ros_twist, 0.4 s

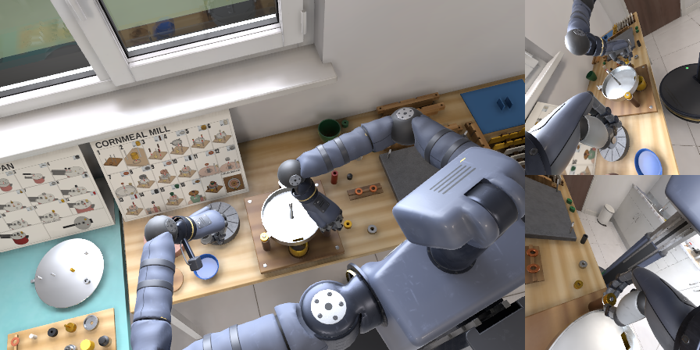R 350 44 120, 0 0 -100, -90 -43 0, 16, tips 15 33 123, 24 64 125, 6 64 124, -10 40 64, -21 40 58. L 417 341 211, 0 0 -100, -18 98 0, 0, tips 14 -44 119, 23 -46 124, 3 -45 122, -10 -41 59, -21 -40 54. Base. Camera -47 341 1307, 46 -15 -88, -47 -88 -9

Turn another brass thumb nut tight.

right_twist: {linear: {x: 0.002, y: -0.002, z: -0.001}, angular: {x: 0.00, y: 0.00, z: -1.82}}
right_gripper: {position: 0.000}
right_thumb: {thumb_x: 0.001, thumb_y: 0.003, thumb_z: 0.002}
right_index: {index_x: -0.002, index_y: -0.005, index_z: -0.002}
right_middle: {middle_x: -0.001, middle_y: -0.006, middle_z: -0.002}
right_ring: {ring_x: 0.000, ring_y: 0.000, ring_z: -0.011}
right_little: {little_x: 0.001, little_y: 0.001, little_z: -0.008}
left_twist: {linear: {x: 0.000, y: 0.000, z: 0.000}, angular: {x: 0.00, y: 0.00, z: 0.00}}
left_gripper: {position: 0.001}
left_thumb: {thumb_x: -0.012, thumb_y: 0.057, thumb_z: 0.033}
left_index: {index_x: 0.010, index_y: -0.030, index_z: 0.018}
left_middle: {middle_x: 0.001, middle_y: -0.030, middle_z: 0.020}
left_ring: {ring_x: -0.002, ring_y: -0.004, ring_z: -0.009}
left_little: {little_x: -0.002, little_y: -0.005, little_z: -0.010}
cmd_vel: {linear: {x: 0.000, y: 0.000}, angular: {z: 0.000}}
